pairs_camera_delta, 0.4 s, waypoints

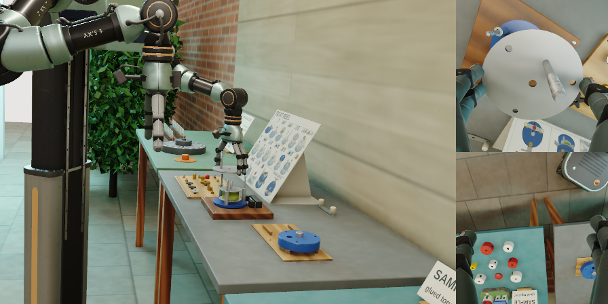R -142 -28 1066, -5 98 17, -18 -17 97, 126, tips 0 -75 146, 12 74 147, -12 74 147. L 5 51 1842, -7 98 17, -65 -18 74, 108, tips 0 64 146, 12 -61 147, -12 -61 147. Base. Camera 519, 7 -98 -18

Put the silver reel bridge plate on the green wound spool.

R: position x=+0 y=+0 z=-1 thumb thumb_x=+0 thumb_y=+0 thumb_z=+0 index index_x=+0 index_y=+0 index_z=+0 middle middle_x=+0 middle_y=+0 middle_z=+0 | L: position x=+3 y=+5 z=-9 rotation rx=+0.3 ry=-0.1 rz=+0.5 grip=-15 thumb thumb_x=+0 thumb_y=-15 thumb_z=+2 index index_x=+0 index_y=+10 index_z=+1 middle middle_x=+0 middle_y=+12 middle_z=+1 | base forward=+0 left=+0 turn_left=+0.0
